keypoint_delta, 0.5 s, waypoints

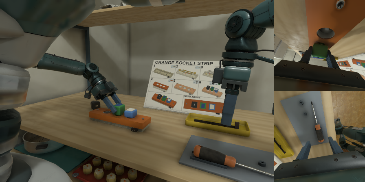R 223 139 387, -6 100 3, -48 0 -88, 60. L -81 216 678, 61 73 -31, 47 -1 88, 45. Base. Camera 281, 0 20 98, 100 -1 0

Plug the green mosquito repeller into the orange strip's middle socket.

R500500501500501500500501500 L501502500506502518486501481 B500500500
